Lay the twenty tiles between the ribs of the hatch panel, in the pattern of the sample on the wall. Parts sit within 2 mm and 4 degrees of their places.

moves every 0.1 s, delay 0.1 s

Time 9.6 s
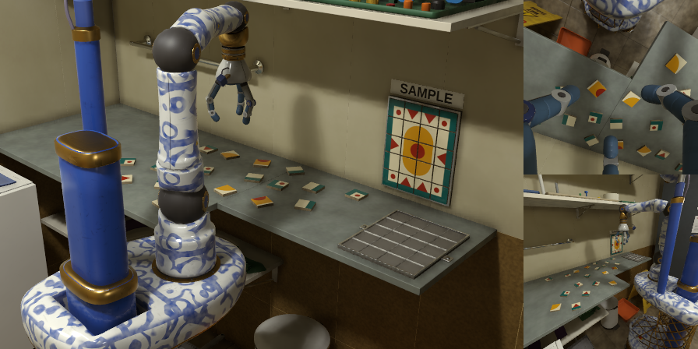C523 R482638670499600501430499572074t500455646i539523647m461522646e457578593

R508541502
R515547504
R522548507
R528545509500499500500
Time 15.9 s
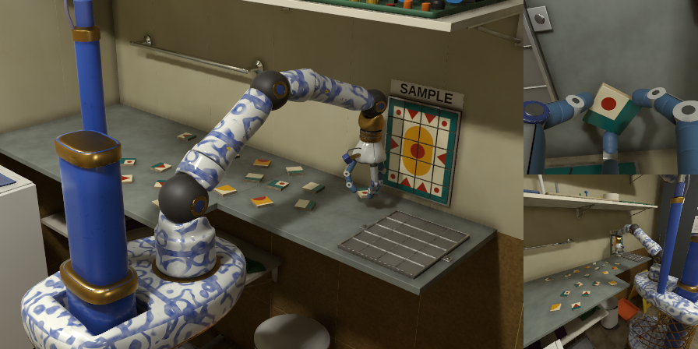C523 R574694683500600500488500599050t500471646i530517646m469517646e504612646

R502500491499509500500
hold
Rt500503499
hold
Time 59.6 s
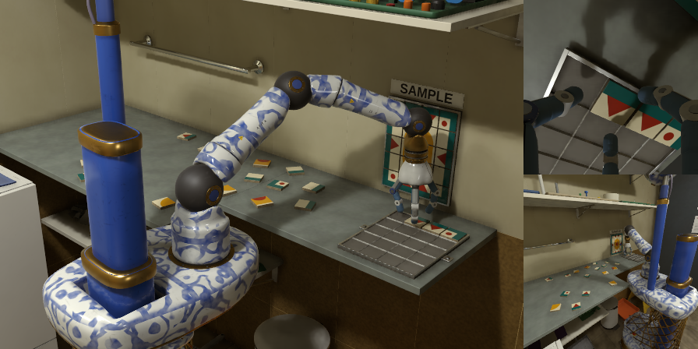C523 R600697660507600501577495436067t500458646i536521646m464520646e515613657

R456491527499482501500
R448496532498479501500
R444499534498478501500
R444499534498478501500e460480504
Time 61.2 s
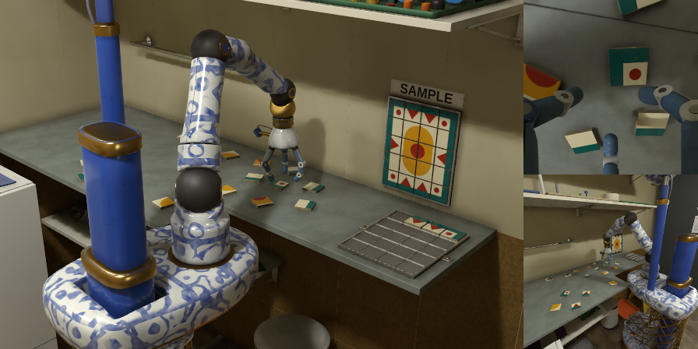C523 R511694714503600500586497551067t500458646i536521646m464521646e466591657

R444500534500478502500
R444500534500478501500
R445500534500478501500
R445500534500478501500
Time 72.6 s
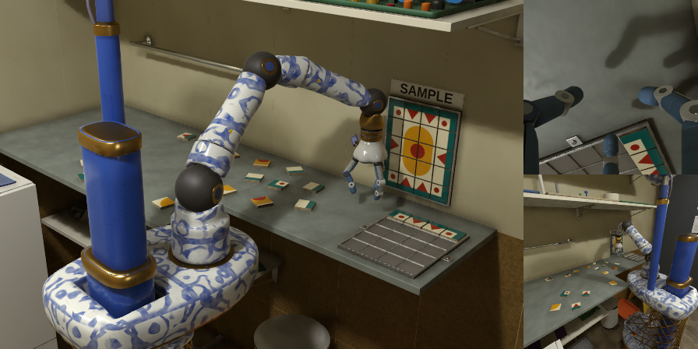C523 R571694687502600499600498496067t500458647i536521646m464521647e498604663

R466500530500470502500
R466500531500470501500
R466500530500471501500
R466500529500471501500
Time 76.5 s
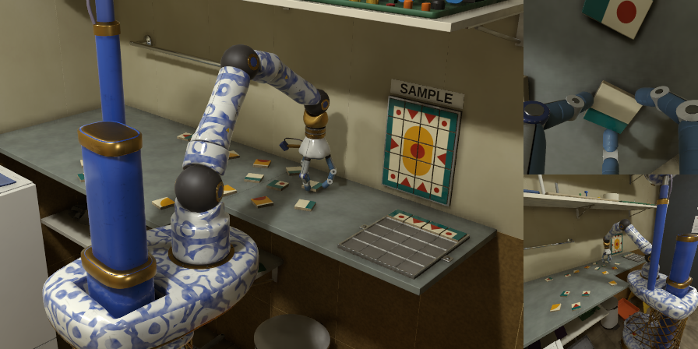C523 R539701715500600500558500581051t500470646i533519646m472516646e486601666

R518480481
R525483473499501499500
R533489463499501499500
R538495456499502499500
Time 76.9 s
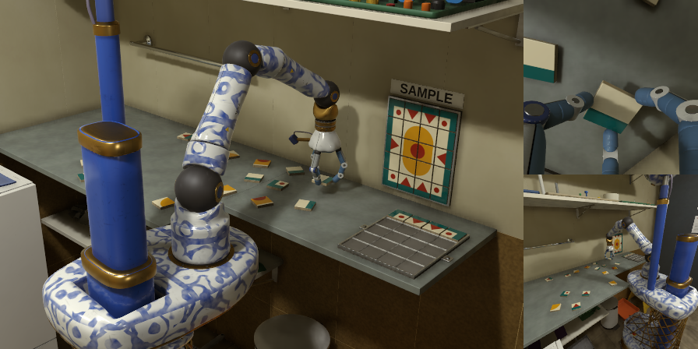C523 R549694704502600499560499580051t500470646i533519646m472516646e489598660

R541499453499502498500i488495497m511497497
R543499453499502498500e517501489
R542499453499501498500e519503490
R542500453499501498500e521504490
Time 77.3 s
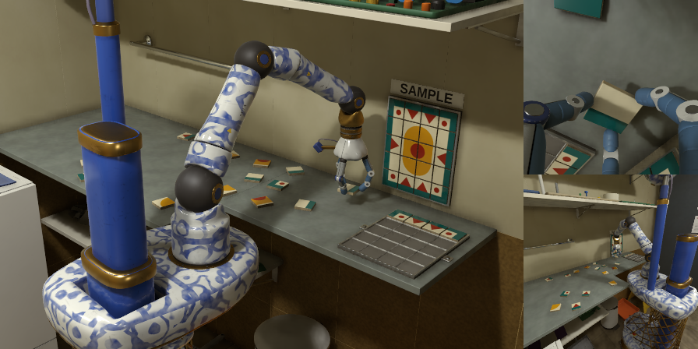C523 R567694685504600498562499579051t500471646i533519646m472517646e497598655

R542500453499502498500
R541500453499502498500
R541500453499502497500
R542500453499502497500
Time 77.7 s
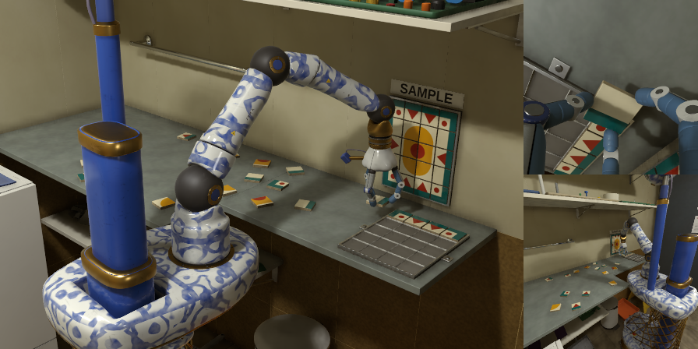C523 R584694665506600497564498577051t500471646i533519646m472517646e507601650

R542500453499502497500
R542500453
R541500453499501498500
R541501454499502497500
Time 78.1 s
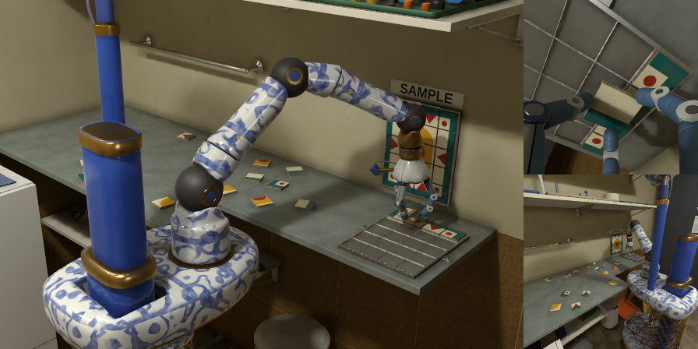C523 R602694645509600496565497576051t500471646i533519646m472517646e519607643

R535502460499502497500
R528501468
R519501478e513513493
R512501486499501499500e508509497
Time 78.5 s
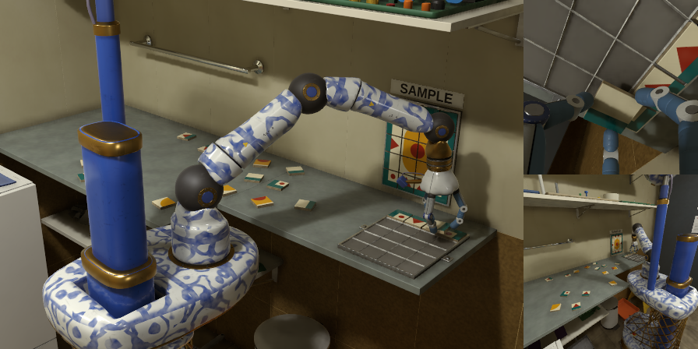C523 R614694631511599495566497575051t500471646i533519646m472517646e528614637

R506501494e503505499
R502500498500500499500
hold
hold
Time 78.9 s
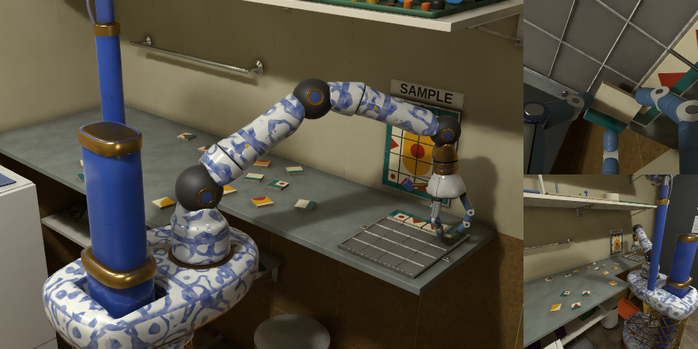C523 R616695630512599494566496575051t500471646i533519646m472517646e529615636

hold
Rt500505499i487496498
R499503499501501498500
R498509498503503496500
R497512498503503496500
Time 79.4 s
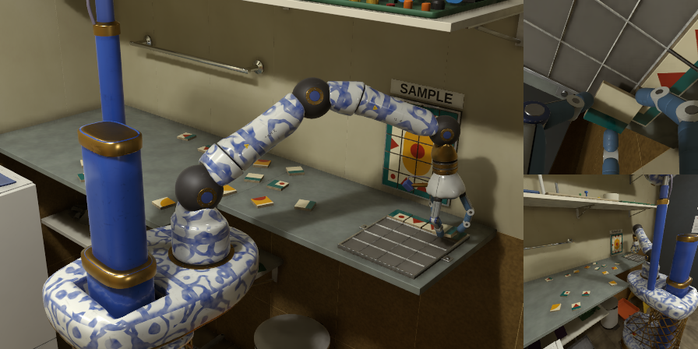C523 R616696629514599495567494574051t500471646i533520647m472517646e528614636

R498513499
R500511500
R500508500
R498504499
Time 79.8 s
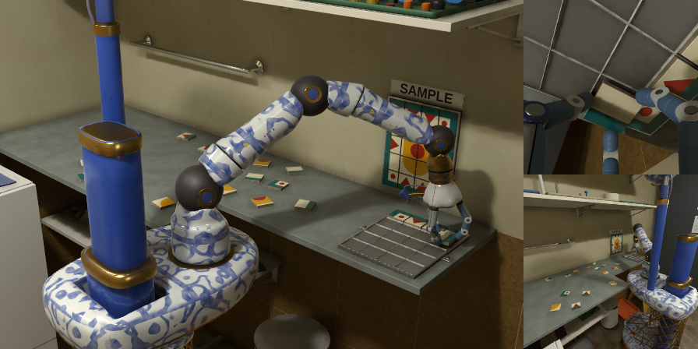C523 R615701629516599497569491572051t500471646i533520647m472516646e528614636

R497503499
R497502500500500501500t500504499i489495497m512498497
R499502500502500503500
R500501499503500505500i488495496
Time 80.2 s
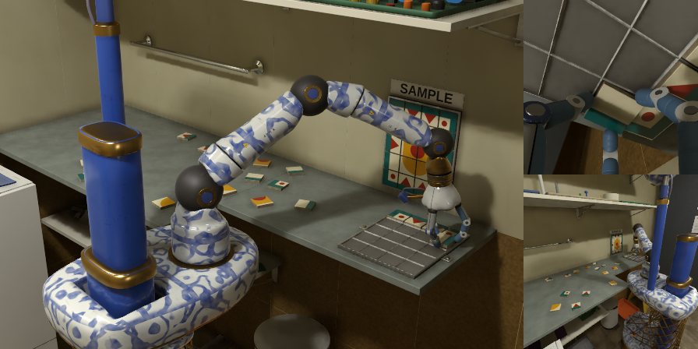C523 R615702629515599498569491572051t500471646i532519647m471517647e529614636

R501501499503500505500i488496497
R501501500503499504500t500502499i494498498m506498498
R500500500t500501500i500500501m500500501
Rt500499500i501501500m499501500
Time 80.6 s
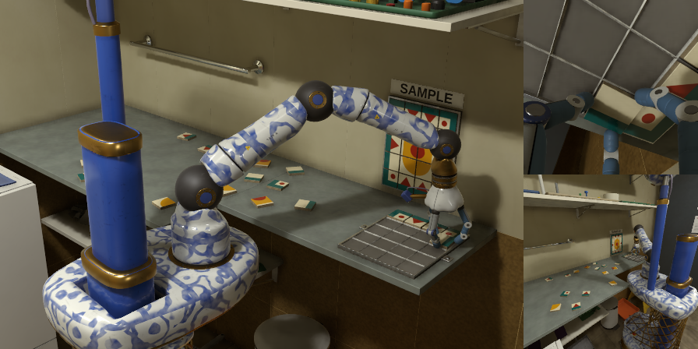C523 R615702629509600502568492572051t500471646i533519647m471517647e532616633

Rt500498500i501501500m499501500
Rt500497500i501501500m499501500
Rt500497500i502501500m498501500
Rt500491500i505503500m495503500
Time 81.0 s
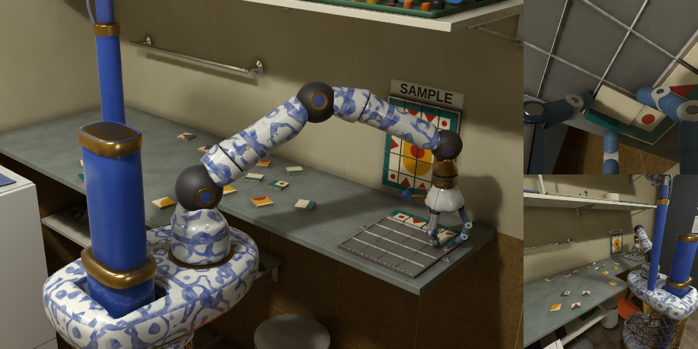C523 R615702629509600502568492572056t500468646i534520647m469518647e531616633

Ri503502500m496502500
Ri501500500
Ri499499500
Rt500499500i498498500
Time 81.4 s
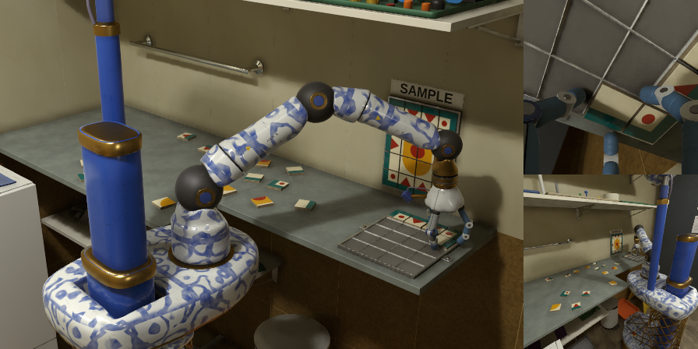C523 R615702629509600502568492572066t500460647i536521647m465521647e531616633

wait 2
R500496500t500497500i501501500m498501500
R500491501
R495486505
R489484511500500501500
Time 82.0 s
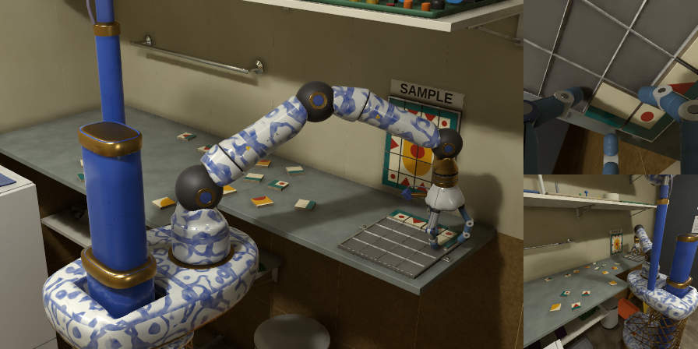C523 R615700629509600502568492572068t500457646i536521647m464521647e530615633

R481484521501500502500
R473487529502499502500
R464492539503498502500
R457496546503498503500
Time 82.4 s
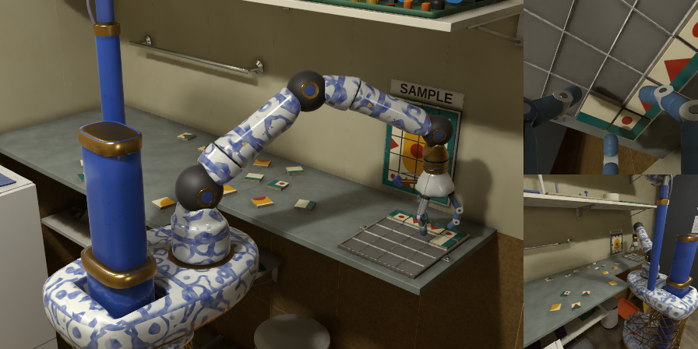C523 R605694639507600504568492573069t500457646i537521647m463521647e522606637

R454499550503498503500e470480518
R454499550503498503500
R454499550503498503500
R454500550503498503500
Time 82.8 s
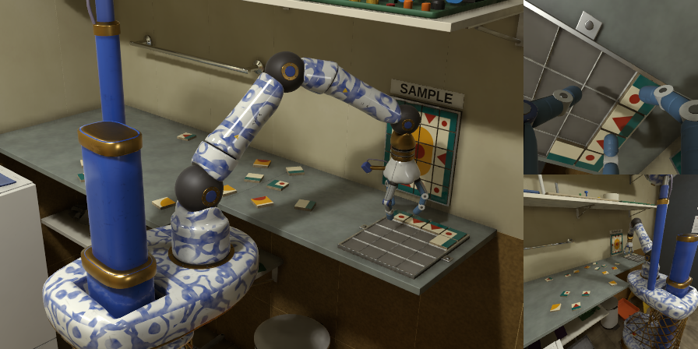C523 R586694659504600509566491574069t500457646i537521647m463521647e509598644

R454500550504498503500
R454500550504498503500
R454499549503498503500
R454500550503498503500
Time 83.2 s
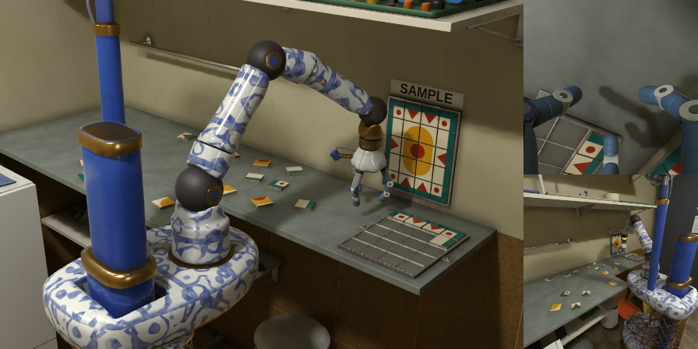C523 R567694680500599513565489576069t500457646i537521647m463521647e498594647

R455500550504498503500
R455500550504498503500e481498512
R454500550504498503500e481500513
R454500550504498503500
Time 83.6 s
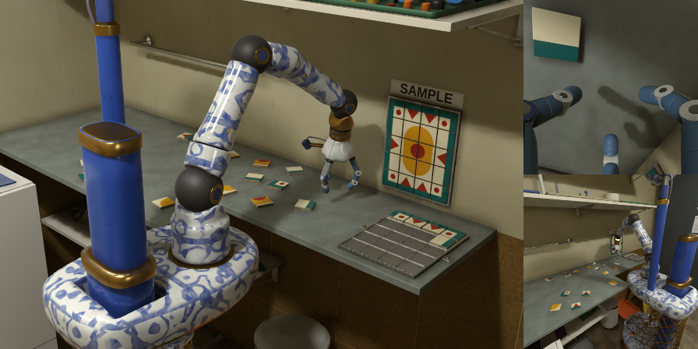C523 R548694701496598518563488577069t500457646i537521647m463521647e490593652

R455500549504498503500
R454499549504498503500
R454500550504498502500
R454500550504498502500
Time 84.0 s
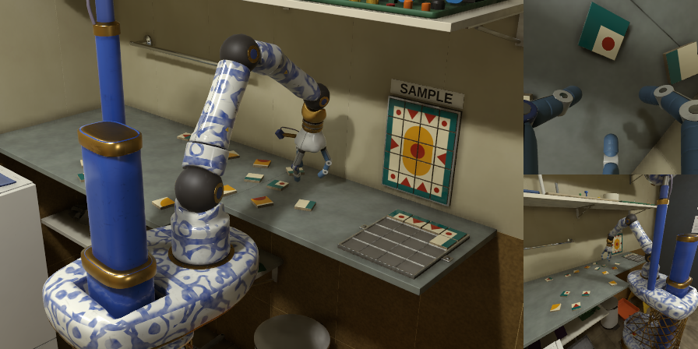C523 R528694722492597522561487578069t500457646i537521647m463521647e484594657

R454500550504498502500
R455500550504498502500
R455500549505498502500
R455500549505498503500e484514521
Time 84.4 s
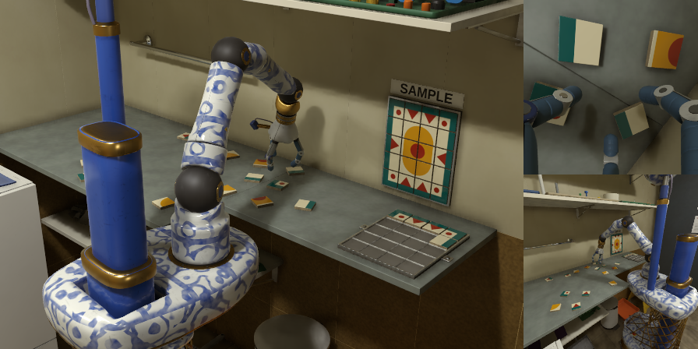C523 R509694743489596527559485579069t500457646i537521647m463521647e479598665

R454500550505498503500e483517523
R454501551504498502500e484520523
R455500550504499502500
R456500548505498502500
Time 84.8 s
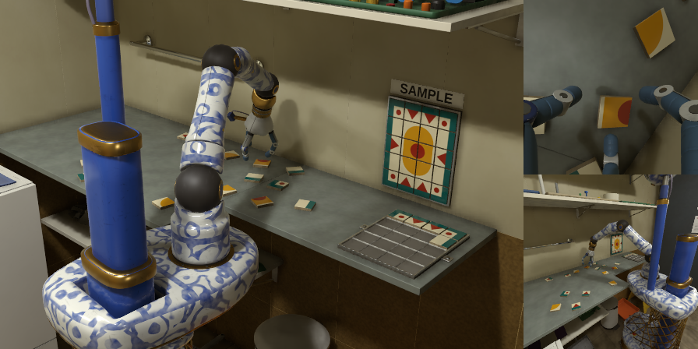C523 R490694764485594531558483580069t500457646i537521647m463521647e472607675

R461500542
R469500534504499501500
R480500524
R488500515503500501500
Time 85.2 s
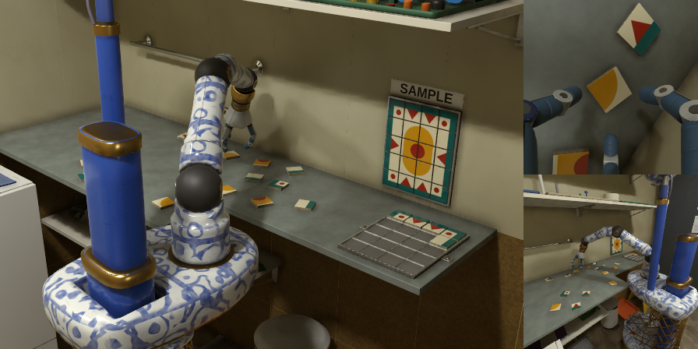C523 R474694780482592535557481580069t500457646i537521647m463521647e467616682

R495500507
hold
R500499500
hold
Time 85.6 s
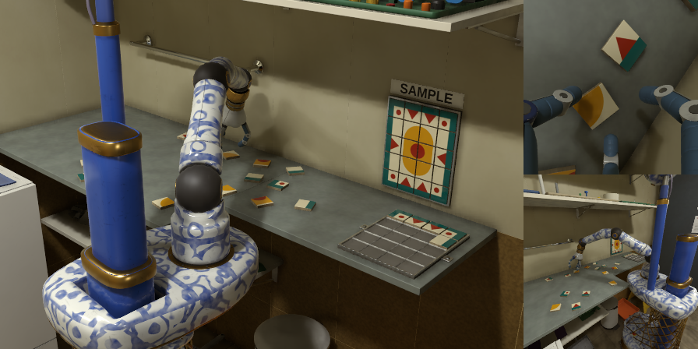C523 R472694783482591536557480580069t500457646i537521647m463521647e467617683

R501501500
R502507500
R502514500
R501517500
R501516500
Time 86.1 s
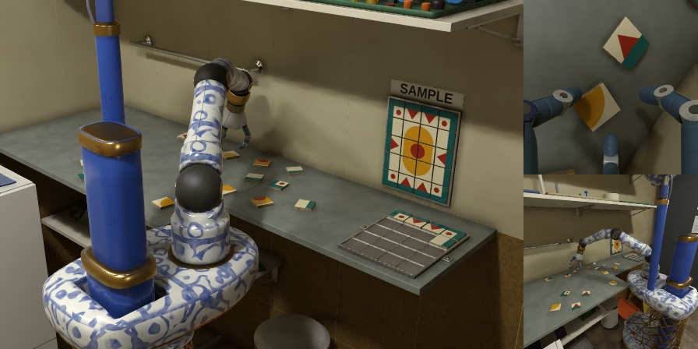C523 R473698783482591536557480580069t500457646i537521647m463521647e468619684

R500514499
R500511499
R500506500
hold
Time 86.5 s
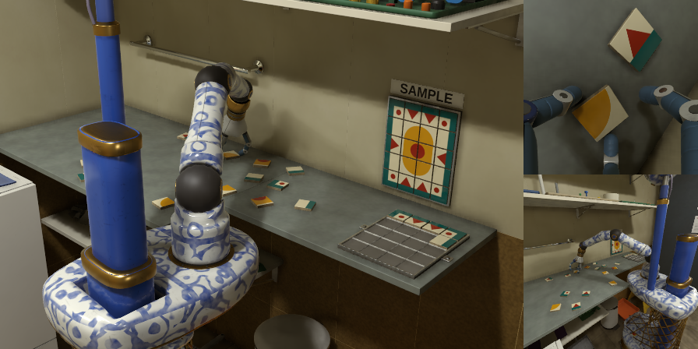C523 R473702783482591537557479580069t500458646i537521647m464522647e468620685

Rt500505501i495497500m504496500
Rt500511501i490494500m509493500
Rt500512500i489494500m510493500
Rt500513500i489494500m510493500
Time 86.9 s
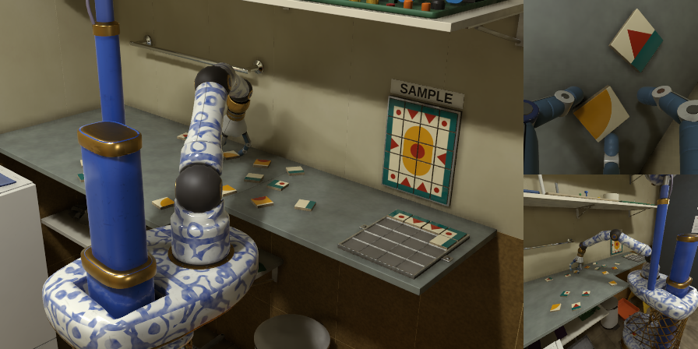C523 R472702782481591536557480580057t500463647i531518647m469518647e468620685

Rt500502499i498499499m502498499
Rt500505498i497498497m505494497
Rt500507497i495497497m509491496
hold
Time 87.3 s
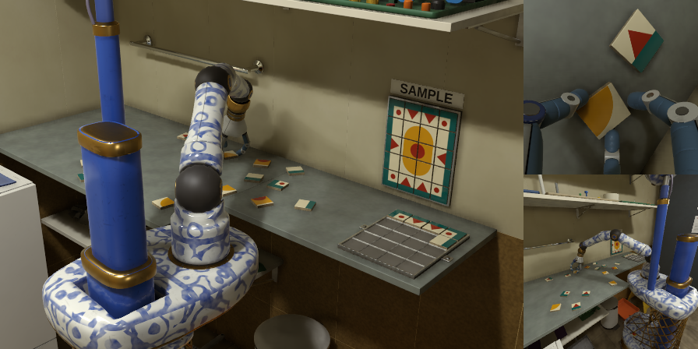C523 R472702783481591536557480580050t500464646i524514645m471519646e468620685

Rt500509498i495497499
hold
hold
R501501501
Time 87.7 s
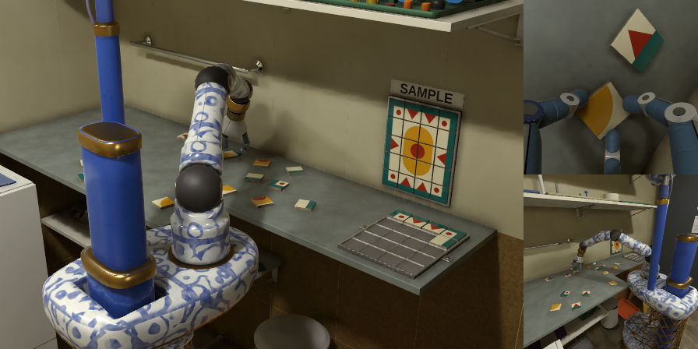C523 R472702783481591536557480580044t500465646i519511644m472519646e468620685

R502499500m507490497
R502498495
R503498488
R504498479
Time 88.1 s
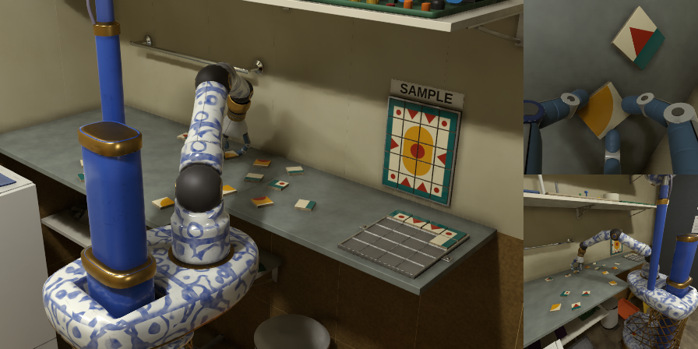C523 R473702781482591536557480580044t500465646i519511644m472519646e468618683

R506499473
R506499470m507489497
R506499471
R505499476
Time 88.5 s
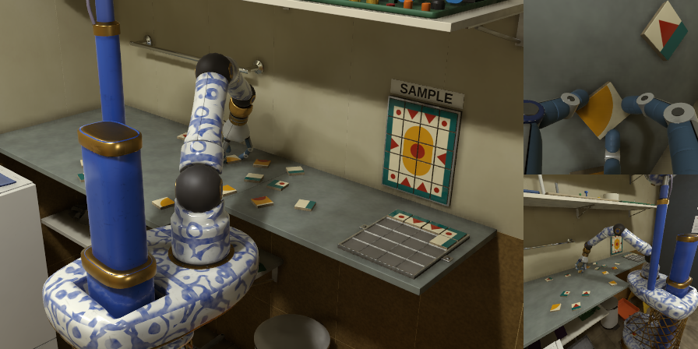C523 R476702769482591537557479579044t500465646i519511644m472519646e470608676

R503499483t500506499m506493498
R501500491t500502500m502497500
R501500497t500499500m499500500
Ri501501500m499501500
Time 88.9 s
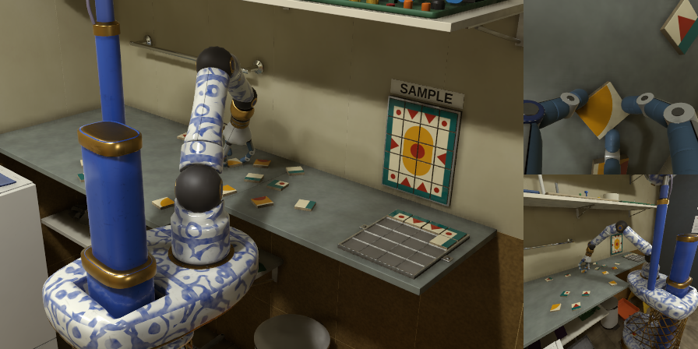C523 R476702764482591537557479580046t500464647i519511644m471519647e470605673

Rt500498499i502501500m499501499
Ri503502500m498501499
Rt500495500i508504501m495502500
Rt500493500i515508502m493502500
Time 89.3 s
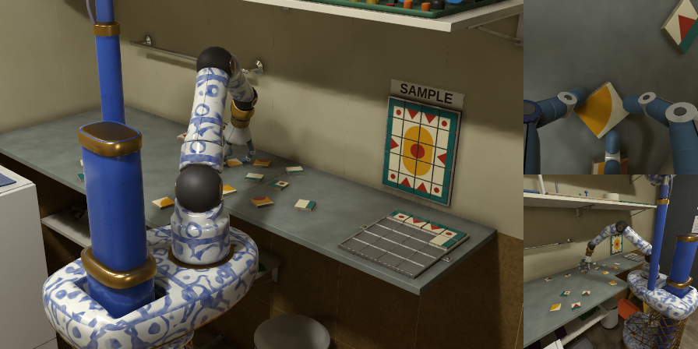C523 R477702765482591536557480580051t500461646i522513644m469521646e470605673

Rt500496500i514508502
Rt500498500i511506501
Ri506503501
Ri503502501
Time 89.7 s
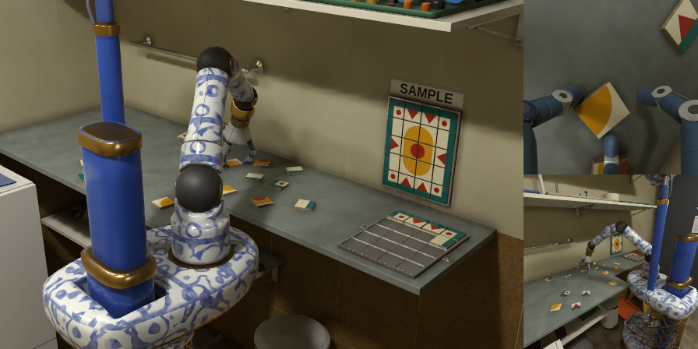C523 R477702765482591536557480580068t500457646i536520646m464522646e470605673

hold
hold
R500496500t500498500i502501500m498500500
R500492500
R500489500499497499500
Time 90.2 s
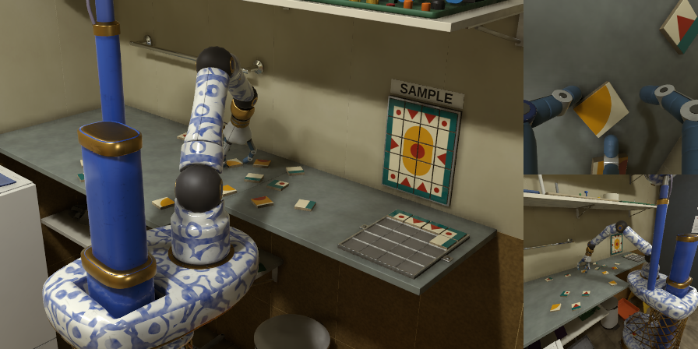C523 R477700765482591537557479580072t500456646i538522647m462522646e470604673

R500488500499494497500
R500488500498490495500
R500489500497486492500
R500494500496481490500e492506506
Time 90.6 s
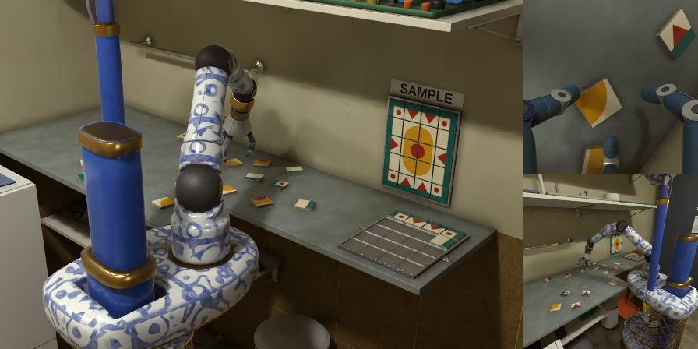C523 R477696764484593532544478587073t500455646i539522647m462522646e469604673

R499498500495478489500
R499499500494476490500
R500499500493476490500
R500500500493475491500
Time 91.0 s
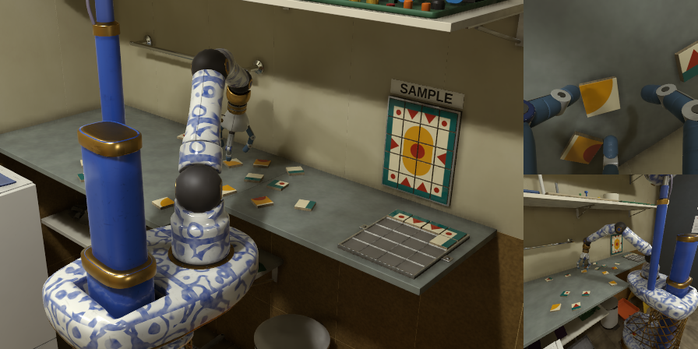C523 R477695764490597520510481598073t500455646i539522647m462522646e467608676

R499500501493475492500
R499500500493475492500
R500500500492476493500
R500500500493479495500
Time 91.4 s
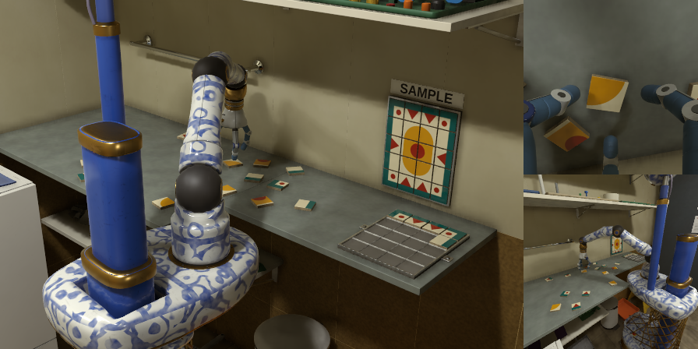C523 R476695764496600507473492596073t500455646i539522647m462522646e466615681

R500500500494483496500
R500500500496488497500
R499500500497492498500
hold
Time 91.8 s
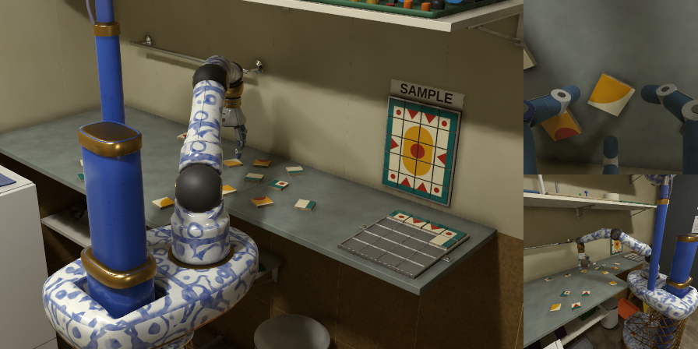C523 R477695764500600500454500589073t500455646i539522647m462522646e466619684

hold
hold
R501508499
R501516499
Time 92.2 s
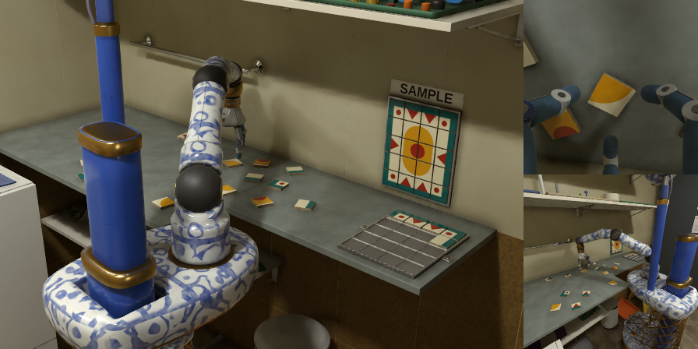C523 R477696763500600500454500589073t500455646i539522647m462522646e466620684

R501520499
R500517499
R500512499
R500508499
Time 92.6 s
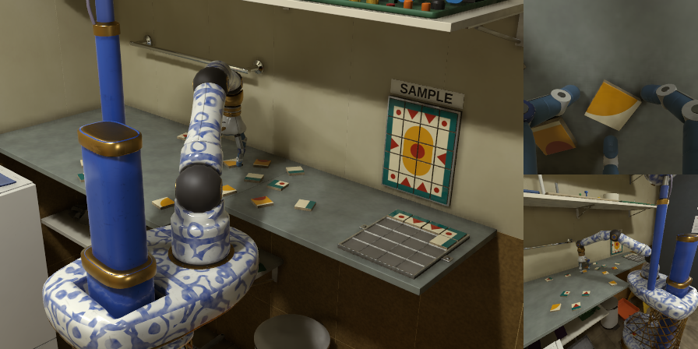C523 R477703763500600500454500589073t500455646i539522647m462522646e466621685

R500505500
hold
R500501500
R500501500500500500500t500502500i498499500m502499500
Rt500508500i493496500m507496500
Rt500512500i490494500m510494500
